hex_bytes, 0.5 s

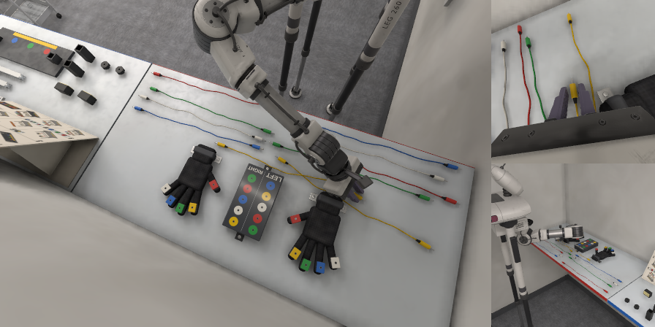R 276 668 101, 59 71 -40, -56 0 -83, 20. Base. Camera 1534, -7 95 29, 100 7 0

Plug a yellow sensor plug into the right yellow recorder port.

8308017D78177D07E6FF0800800800
